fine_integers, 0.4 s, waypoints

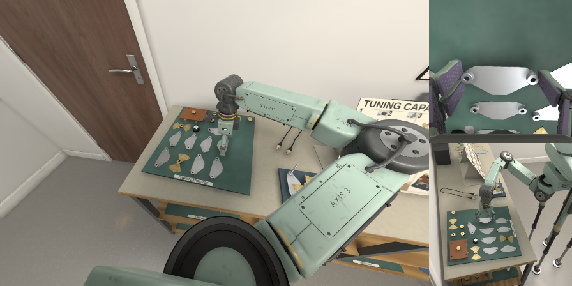R 647 29 39, 0 0 -100, -100 5 0, 96. Base. Camera 234 12 494, 67 10 -74, 15 -99 0
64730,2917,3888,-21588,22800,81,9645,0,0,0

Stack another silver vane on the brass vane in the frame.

62163,-3148,9410,-21635,22848,-23,8804,-44,-44,-2
